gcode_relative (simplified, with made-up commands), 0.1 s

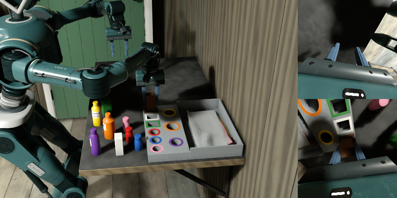R 516 -143 909, -1 1 -100, -100 2 1, 38. L 407 128 1005, 0 0 -100, -100 -4 0, 49. Base. Camera 405 -1355 1608, 7 86 -50, 99 -10 -3

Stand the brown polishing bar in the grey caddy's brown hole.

T1 G91 G1 X0.0 Y0.0 Z-1.8 A0.0 B0.0 C0.0 S33.0
